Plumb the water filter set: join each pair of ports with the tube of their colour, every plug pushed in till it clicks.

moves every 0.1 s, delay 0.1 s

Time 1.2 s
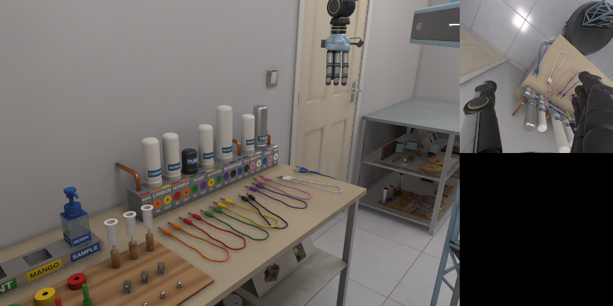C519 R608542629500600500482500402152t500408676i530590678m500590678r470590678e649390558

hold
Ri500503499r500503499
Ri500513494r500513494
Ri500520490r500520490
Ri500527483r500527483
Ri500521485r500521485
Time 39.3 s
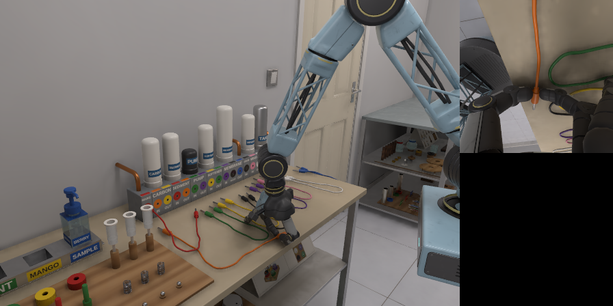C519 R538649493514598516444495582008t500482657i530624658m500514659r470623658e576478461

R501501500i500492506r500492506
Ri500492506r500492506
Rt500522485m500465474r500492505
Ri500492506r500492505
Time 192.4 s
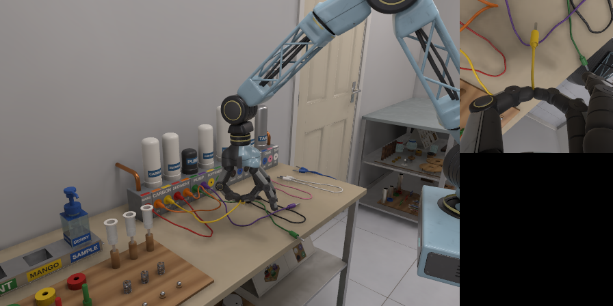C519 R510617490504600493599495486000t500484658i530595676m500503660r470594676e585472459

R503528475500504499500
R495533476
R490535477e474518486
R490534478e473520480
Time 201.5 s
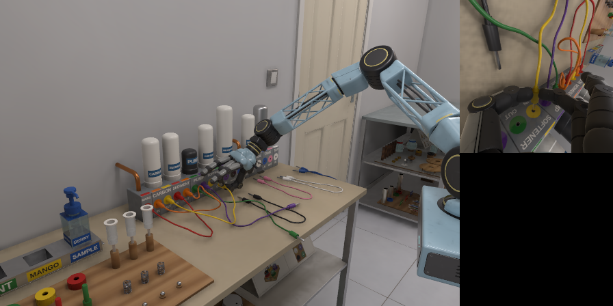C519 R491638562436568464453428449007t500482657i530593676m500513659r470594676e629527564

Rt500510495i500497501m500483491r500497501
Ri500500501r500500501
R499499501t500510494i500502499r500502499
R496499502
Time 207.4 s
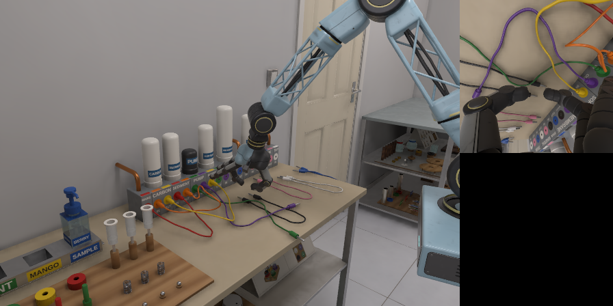C519 R515627540488596527411478540025t500474658i530623658m500523660r470623658e596475496

R518501475501537499500
R521502471499544499500r500502498
R523502469497548498500
R524502469495549498500
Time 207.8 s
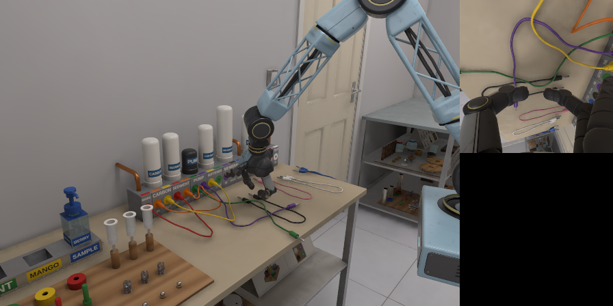C519 R523628529504595530445478580025t500474658i530623658m500523660r470623658e591473484

R525502469494549498500e497501499
R525503468493549499500
R525505468493548500500
R526508467493547501500
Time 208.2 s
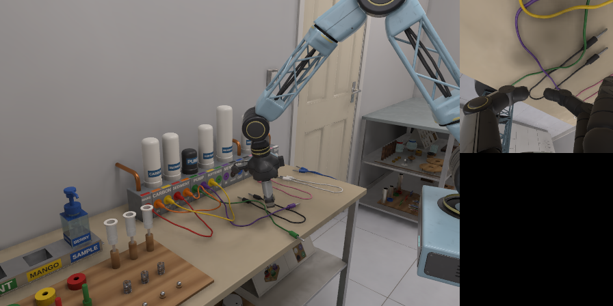C519 R534628516521597513511485598025t500474658i530623658m500523660r470623659e589473481

R525515467494541502500
R525523468495534502500
R521525473497525502500i500502498
R516520480498517501500
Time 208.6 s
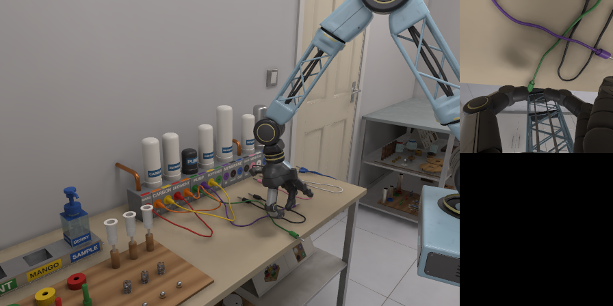C519 R544634501520598492566492575025t500474658i530623658m500523660r470623659e591472481

R509511488498509501500
hold
hold
R500500500
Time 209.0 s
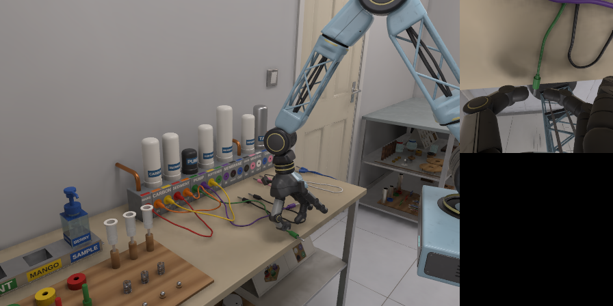C519 R549640496517598487577495563025t500474658i530623659m500523660r470623659e590473481

R500501500
R501507501500501500500
R501515502500502500500
R501520502500502500500
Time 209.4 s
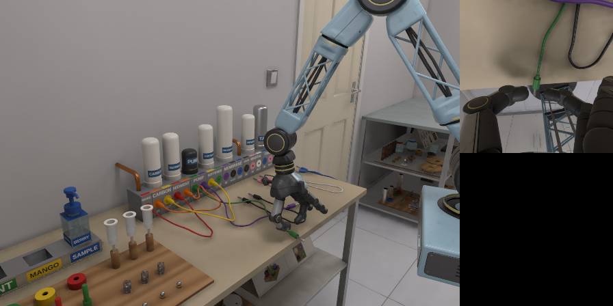C519 R549641496517598487577495563025t500474658i530623659m500523660r470623659e590473482

R500519501t500501500i500502498m500499500r500502498
R500514501t500505500m500495500
R500510500m500495500e494506506
R500505500t500505500m500495500e498503504
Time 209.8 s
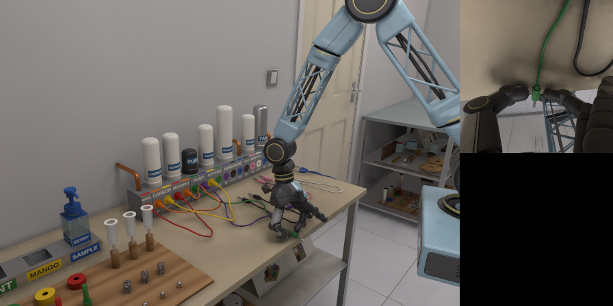C519 R549649496517598487579495562023t500476658i530622659m500522660r470622659e584478485

Rm500495500e499502502
Rm500495500
Rt500502501m500495500
Rt500504497i500501499m500490494r500502498
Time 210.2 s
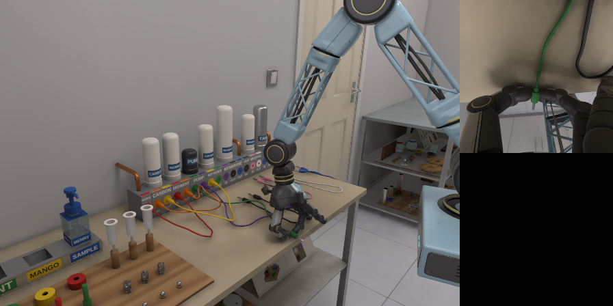C519 R549649496516598487578495562012t500480657i530622659m500516660r470622660e584478486

Rt500513492i500498501m500477484r500498501
Rt500521487i500495504m500467474r500495504
R501502500t500520487i500492506r500493505
Rt500522487i500491507m500467476r500495504
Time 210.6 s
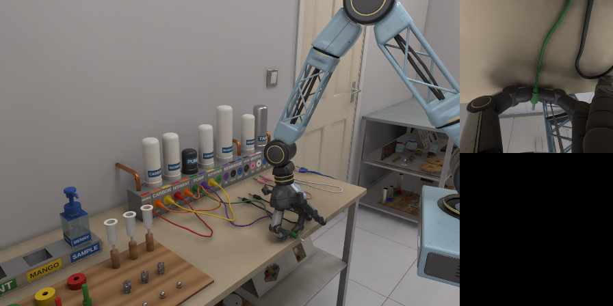C519 R549650497517598487579495562008t500481656i530620661m500512658r470616664e584478486

Ri500491507m500466475r500497502
Ri500491507r500499501
Rt500523486m500465474
R500501499r500497502
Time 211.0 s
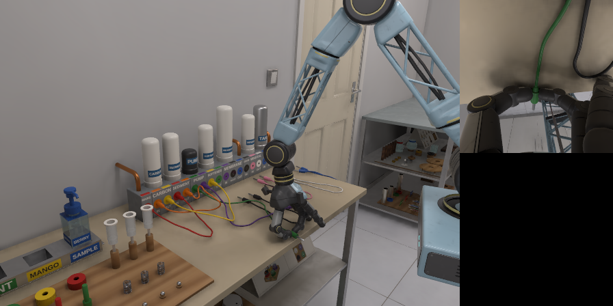C519 R549649497518598488579493562007t500482656i530616664m500512659r470609669e583478485

R499490502498497501500i500492506m500465473r500498501
R496474505498493501500
R491461512499485501500i500495503r500498501
R487457519499476500500t500520488i500497502m500469478r500495503
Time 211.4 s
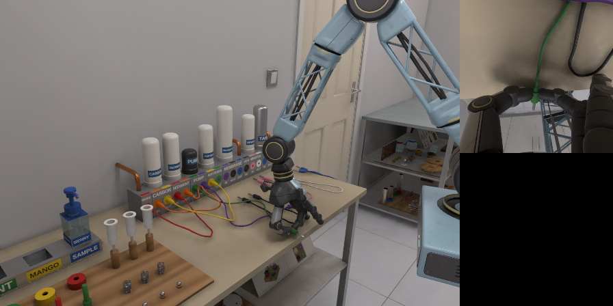C519 R548645498518598488576494565007t500482657i530610669m500513659r470607671e587476484

R483459524499469499500m500468478
R482463526500466499500t500522486i500498501m500465474
R481471526501462499500t500523485i500499500m500464472
R481479527501459499500e503499505
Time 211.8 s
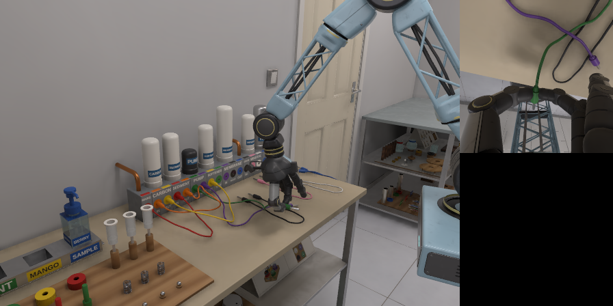C519 R542627507521598496543495590007t500482657i530606671m500513660r470603673e595470482

R481490527502457499500i500497501e500502507
R483497526504456499500i500495503e499502506
R483502524504454500500i500494503
R484503524504454501500
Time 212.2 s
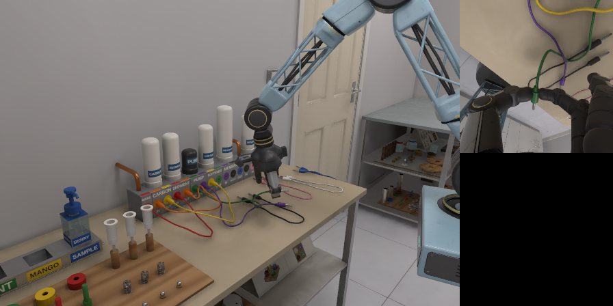C519 R534622518520597512481492598007t500482657i530603673m500513660r470602674e595471484

R485504525504454503500
R484503524503454503500i500496501
R485503524502455503500
R485503524502456503500i500497501
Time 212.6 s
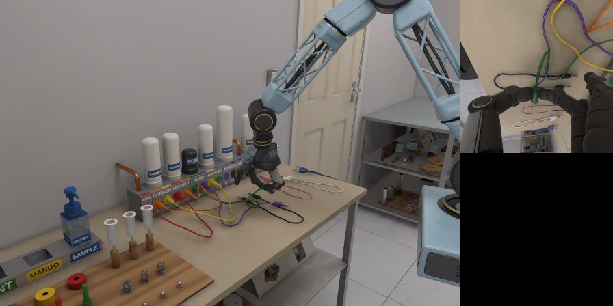C519 R527623529505597525424487564007t500482657i530598675m500513660r470602674e597471488

R488503522501461503500
R489502518500467503500e517504529
R490502517499471503500
R491502516499472503500
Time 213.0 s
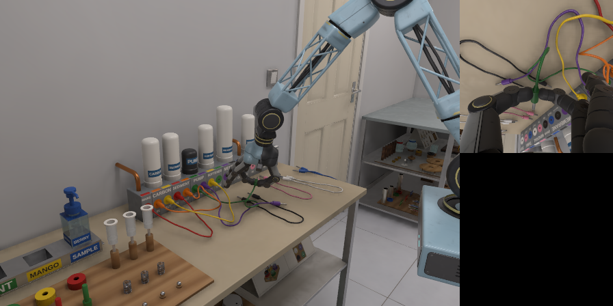C519 R521624538487596524402484512007t500482657i530595676m500513660r470602674e603472498

R492502515499474503500e516507528
R492502515498476504500e514508527
R491502515498476504500e516511530
R492501515497479506500e521514536
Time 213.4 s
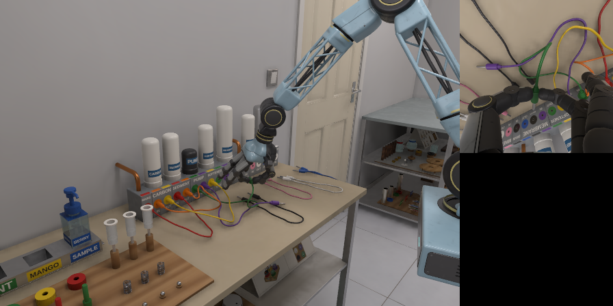C519 R517625544475596515406480474007t500482657i530595676m500513660r470602674e610475510

R491500515496483508500e526517540
R491498516495485509500e529521543
R491498516494485510500e531526546
R490500517493487511500e533531548
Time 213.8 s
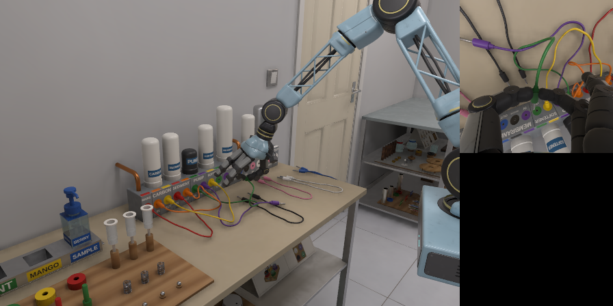C519 R513625550464593503418470451007t500482657i530595676m500513660r470602674e619482526

R490503517492490512500e533539551
R490505517491492512500e534546552
R490505518490492513500e533551550
R489508518489493513500e529555546
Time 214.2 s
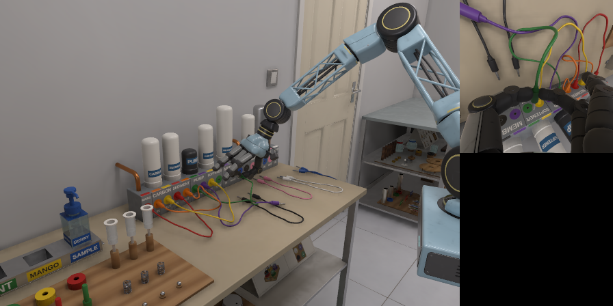C519 R508625557451586486433453443007t500482657i530595676m500513660r470602674e632496546

R487517519490494512500e519559541
R485526520490494511500e508561536
R485528518492495509500e501556529
R487524515494497507500t500521487i500499501m500467476e499546521
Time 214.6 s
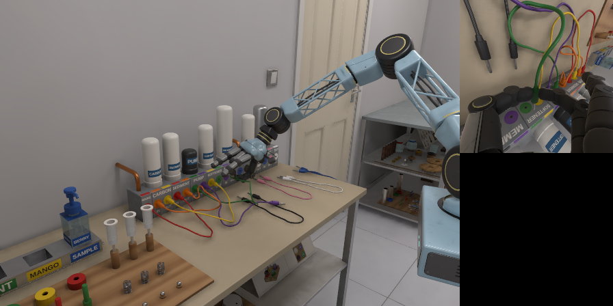C519 R502631565440574469448434445007t500482657i530595676m500513660r470602674e640520562

R491515509497499504500t500523485m500464472e499529512
R496507504t500520488i500497501m500468477r500499500
Rt500517490i500493503m500472481r500496502
Rt500514492i500493503m500477485r500494503
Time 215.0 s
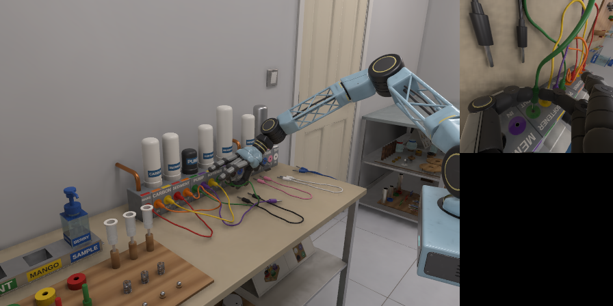C519 R498638569436568463454428447007t500482657i530593677m500513660r470601674e639533568

Rt500511494i500496501m500481489
Ri500502499r500498501
Ri500505498r500501499
R499499501
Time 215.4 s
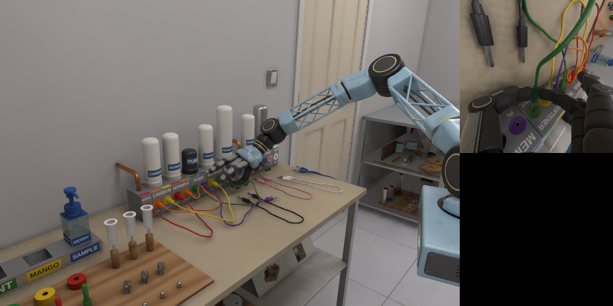C519 R498638569436568464454428447007t500482658i530588679m500513660r470596676e639533568

R498499503500501500500i500504499r500501499
R496500504r500499500
R496501503
R495501502i500500499r500498501
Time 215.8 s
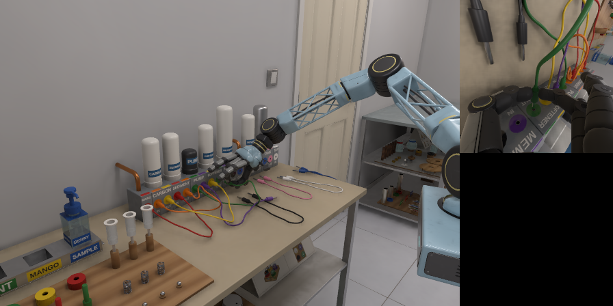C519 R497638571436568464454428448007t500482658i530594677m500513660r470597676e638533568

R495500502
R495500504
R495500506
R494500507
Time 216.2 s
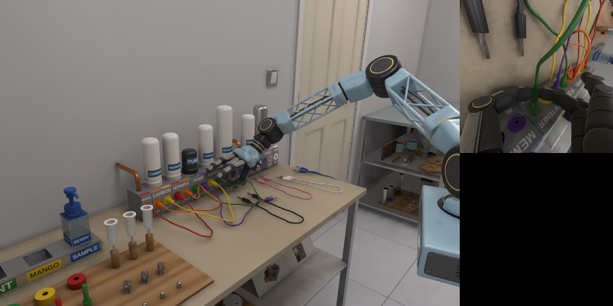C519 R495638572436568464454428448007t500482658i530593676m500513660r470595676e636534568

R494500506
R495500505t500513493i500501500m500479488
R495500504t500516491m500476484
R497500502t500518489m500473481
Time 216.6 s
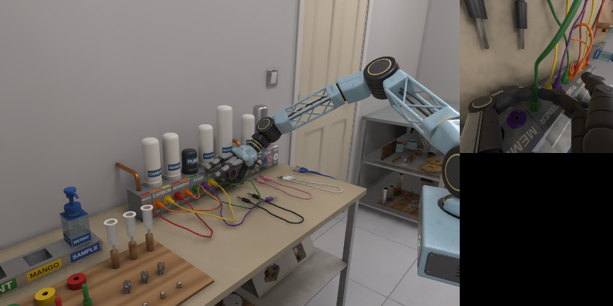C519 R493638574436568464454428448007t500482658i530594676m500513660r470595677e635535569

R497500503t500520488m500470478
R497500504t500522486m500467475
R496500504t500523484m500464471
R495499505t500523484
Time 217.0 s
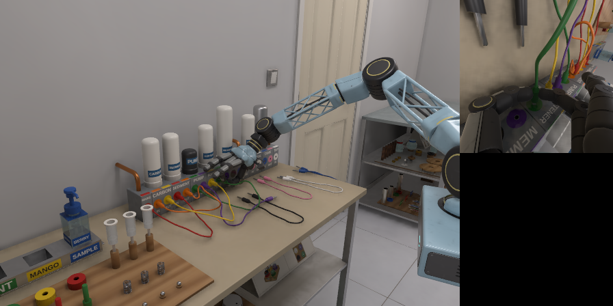C519 R493638574436568464454428448007t500482658i530595676m500513660r470595677e634536569

R493499507
R492500509
R491499510
R492500508
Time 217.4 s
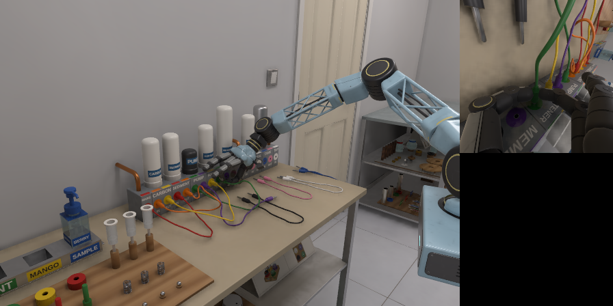C519 R492638575436568464454428448007t500483657i530595676m500513660r470595677e633537569

hold
R497500503
R498500502
R499500502
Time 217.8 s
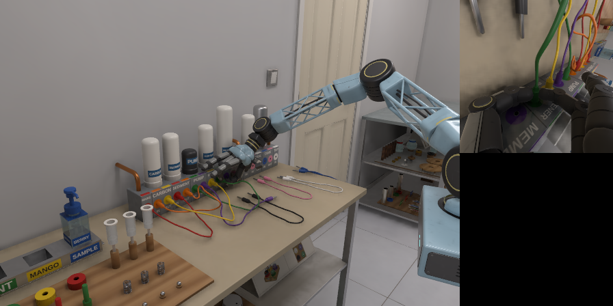C519 R491638576436568464454428448007t500483657i530595676m500513660r470595677e632537569

hold
hold
R500500500
R501500499t500518489m500471480
Rt500506497m500489495
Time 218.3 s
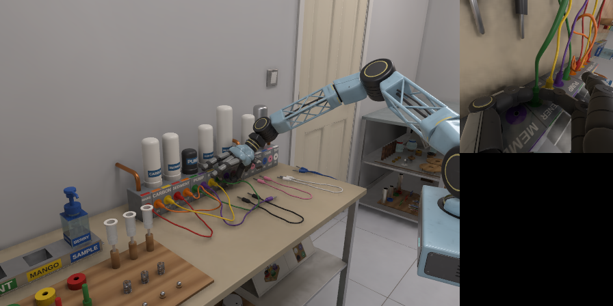C519 R491638576436568464454428448007t500483657i530595676m500513660r470595677e632537569

R500500500t500499500m500499500
Rm500499500
Rt500499499m500500499
Rm500500499
R500498499t500497499m500502499
R503487499t500494500i500510495m500507500r500510495
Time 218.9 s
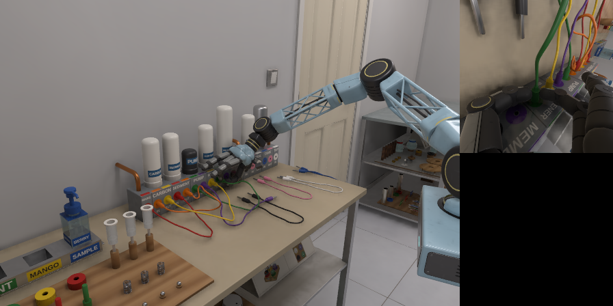C519 R491638576436568464454428448012t500480657i530595676m500515660r470595677e632537569

R508473498501500499500t500491501i500519489m500510500r500517491
R517458495504500496500t500492500i500520488m500507500r500521487e519465489
R525454491508501493500t500497500i500518488m500503500r500518487e525456484
R526471489511504489500t500501500i500511492r500510492e514450477
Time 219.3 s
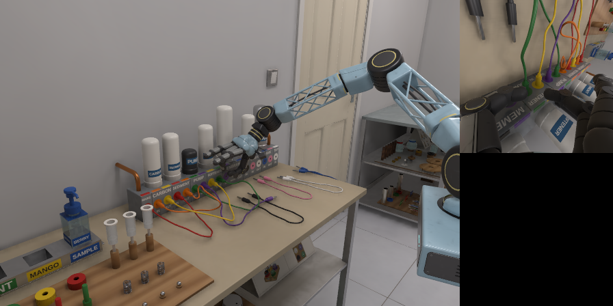C519 R496626575438571467451432445029t500472658i530614665m500524660r470614666e637528566

R521493487512508486500t500503500i500507494r500508494e494447470
R517506485513510485500e479447464
R518507486512512486500i500503498r500503497e474448459
R517503488508516488500e473453457
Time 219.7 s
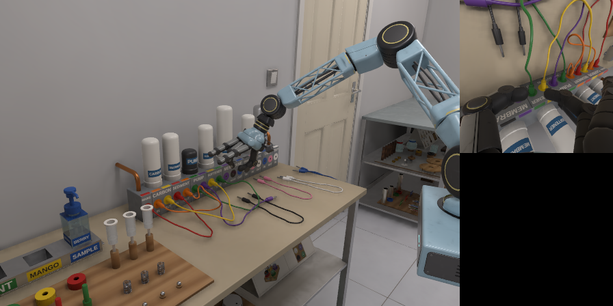C519 R505623570450586488433453442027t500474657i530623658m500524660r470624658e637507555

R515501490505521491500r500502498e470456454
R514501491504523492500r500503497e467459451
R515500491503523492500r500505496e468465453
R514498491502524492500e472473458
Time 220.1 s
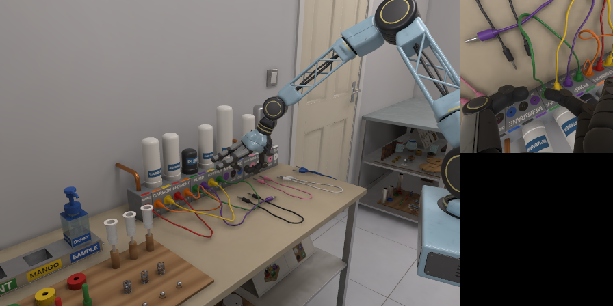C519 R512624566461592507414466463026t500474658i530625657m500524660r470621660e626488536

R515496492502526493500r500503497e477479463
R514496492501526493500e478483466
R515496491501527493500e476486465
R517496491500531492500
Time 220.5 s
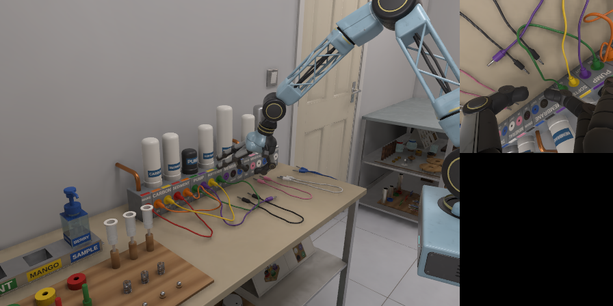C519 R519622563475595520403475497026t500474658i530625657m500524660r470625657e616479520

R520495489498534491500
R522500488497536491500
R524509488496537491500
R523517488496533492500
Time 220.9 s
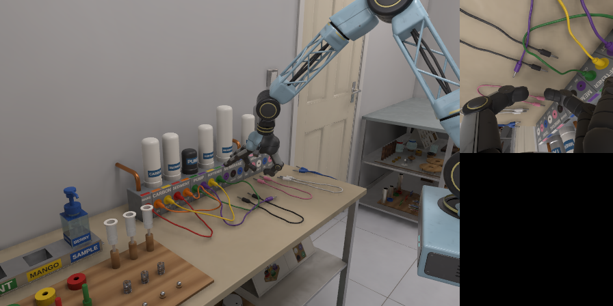C519 R529622559498597524412487545026t500474658i530625657m500524660r470625656e607475508

R519521491496524495500
R513519494497514497500
R505510496
R501503498
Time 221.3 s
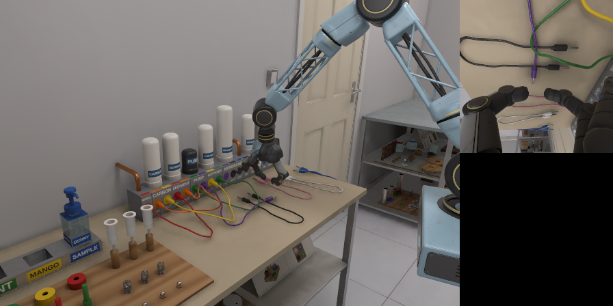C519 R536629556510598518429494570026t500474658i530625657m500524660r470625656e601478508

hold
hold
hold
R501508502504499504500
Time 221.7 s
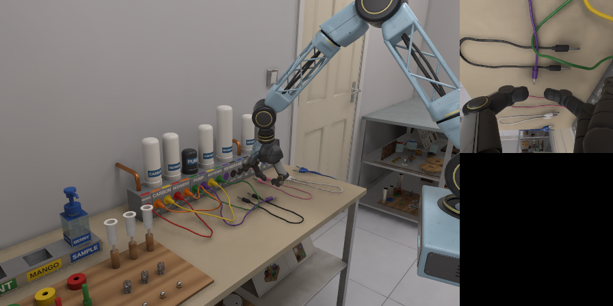C519 R536629555511598518429495570026t500474658i530625657m500524660r470625656e600478508

R502517503507499507500
R502527502506499506500
R501534501504499504500
R501535500
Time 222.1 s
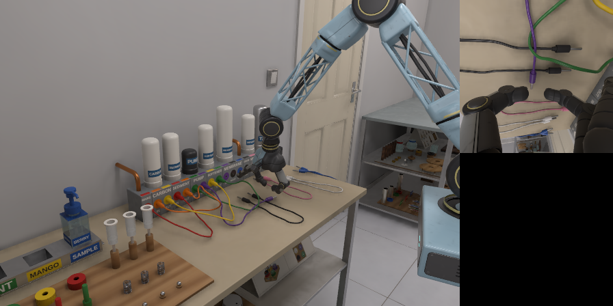C519 R536638557504597525429485569026t500474658i530625657m500524660r470625656e597479506

R500529499t500501500m500498500
R500519500t500505500m500495500
R500511500m500495500
R500504500m500495500
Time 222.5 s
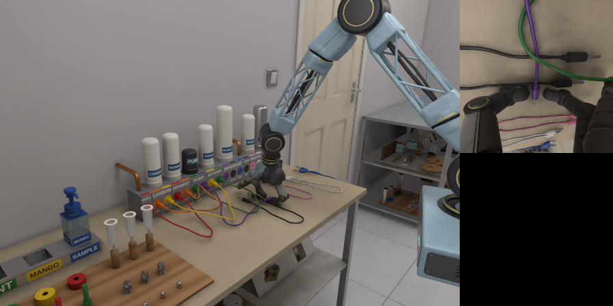C519 R536649557503596527429483568021t500477657i530625657m500521660r470625656e589485507

R500502500t500502501m500495500
Rt500502501m500495500
Rt500502501m500495500
Rt500503501m500500499
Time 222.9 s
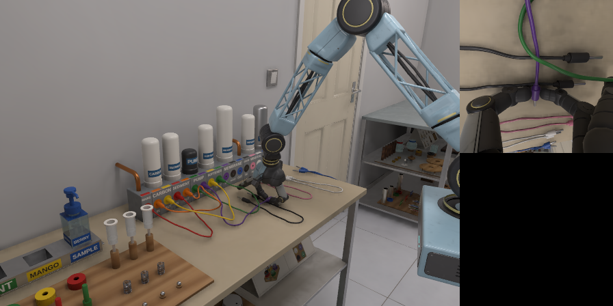C519 R536649557502596526429483568012t500480657i530625657m500515660r470625656e589485507

Rt500507497i500497502m500486492r500496503
Rt500515491i500494505m500473482r500493506
Rt500521486i500493506m500464473r500493506
R500501500t500521486i500492506r500492506
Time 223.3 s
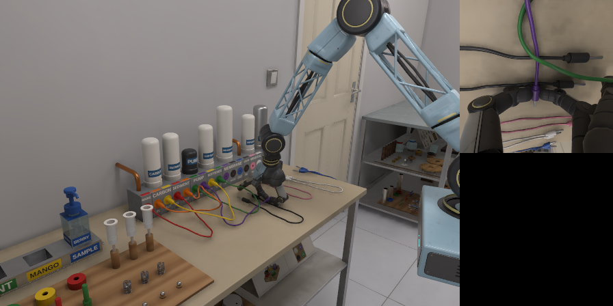C519 R536649557502596526429483568008t500482657i530621660m500513659r470620660e588485507

Rt500522486i500492506m500465473r500492506
Ri500492506r500492506
Ri500492505r500492505
Ri500492505m500464472r500492505
